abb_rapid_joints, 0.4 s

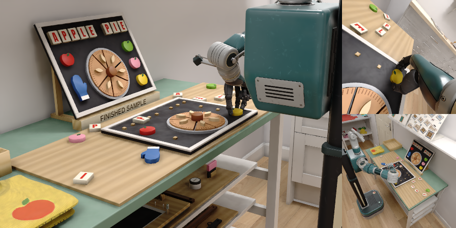R joints 107 65 -131 134 -116 104 -18, 349 -312 39, 0 -3 -100, -2 -100 3, 45, tips 15 16 124, 25 76 125, 6 77 126, -9 40 59, -22 40 54. Torso joints 629. Base. Camera -315 965 480, 56 -77 -30, -81 -58 -2
MoveAbsJ [106.9,64.6,-131.4,134.5,-115.9,103.6,-17.6], vmax, fine, tool0;
g_MoveTo 45.0;
Set_thumb [14.6,16.3,124.4];
Set_index [24.6,76.1,125.5];
Set_middle [5.9,76.5,125.5];
Set_ring [-9.4,40.3,59.2];
Set_little [-21.7,40.0,53.6];
Set_torso [629.3];
Set_base [0.0,0.0,0.0];

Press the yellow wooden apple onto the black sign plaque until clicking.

MoveAbsJ [109.4,65.8,-130.0,135.4,-113.6,105.6,-19.4], vmax, fine, tool0;
g_MoveTo 55.6;
Set_thumb [14.6,11.3,124.4];
Set_index [23.6,81.2,125.5];
Set_middle [5.9,81.6,125.6];
Set_ring [-9.4,40.3,63.5];
Set_little [-21.7,40.0,56.6];
Set_base [0.0,0.1,0.0];
